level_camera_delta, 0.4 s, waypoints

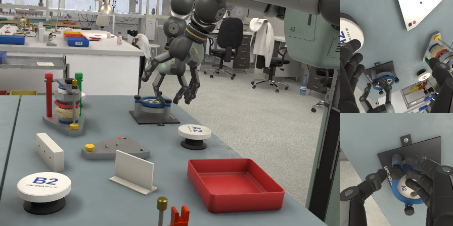R 20 298 1227, -1 100 0, -99 -1 -12, 29, tips 0 -24 145, 23 23 147, 0 23 147, -23 22 147. L 11 207 997, -38 91 18, -92 -36 -13, 109, tips 0 64 145, 23 -63 146, 0 -63 146, -23 -63 146. Base. Camera 1241, 2 27 96, 100 -8 0

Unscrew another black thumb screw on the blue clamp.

R500500499499485500487t500506500i500492500m500492500r500492500 L500500500500500500499t500501500i500500500m500500500r500500500 B500500500
